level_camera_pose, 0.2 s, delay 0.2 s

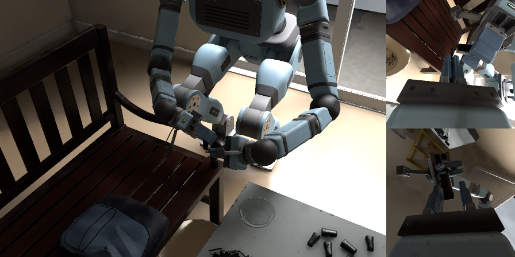R 20 824 977, 81 25 -53, 16 77 61, 36. L 38 859 942, -76 43 48, 13 -63 77, 4. Camera 1131, -3 63 78, 100 4 0
R505706494581525447516577561036 L510715486424543548513437577004

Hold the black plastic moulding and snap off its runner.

R505706494581525447516577561008 L510715486424543548513437577006
